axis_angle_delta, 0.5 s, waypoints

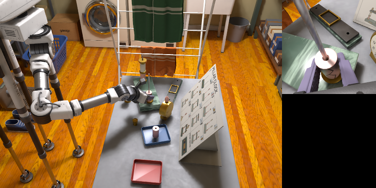R 774 88 79, 42 70 -58, 86 -51 0, 31. Camera 1057 -924 1005, -23 72 -66, 96 29 -2

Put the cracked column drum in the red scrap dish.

position: 0.0 0.0 3.3; rotation: 0.62 0.24 0.75 0.4; gripper: 0.0
